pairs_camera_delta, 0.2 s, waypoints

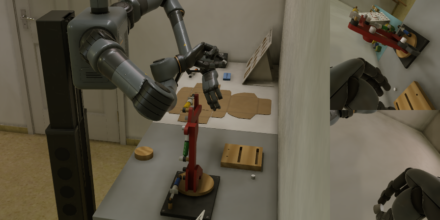R 204 -178 1507, 96 21 -17, 27 -83 49, 2, tips 16 33 123, 25 60 125, 6 44 66, -13 42 58. L 210 -22 1730, 42 87 27, 17 -37 91, 30, tips 17 -23 123, 26 -70 125, 6 -70 124, -13 -40 66. Base. Camera 907, -1 -91 -41

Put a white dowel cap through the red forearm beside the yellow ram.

R: position x=-52 y=+19 z=+29 rotation rx=-1.9 ry=+6.2 rz=-7.5 grip=-2 thumb thumb_x=+1 thumb_y=+5 thumb_z=-1 index index_x=+0 index_y=-6 index_z=-2 middle middle_x=+0 middle_y=+0 middle_z=+0 ring ring_x=+0 ring_y=+0 ring_z=+0 | L: position x=+0 y=+0 z=+0 grip=-1 thumb thumb_x=+0 thumb_y=+1 thumb_z=+0 index index_x=+0 index_y=+0 index_z=+0 middle middle_x=+0 middle_y=+0 middle_z=+0 ring ring_x=+0 ring_y=+0 ring_z=+0 | base forward=+0 left=+0 turn_left=+0.0
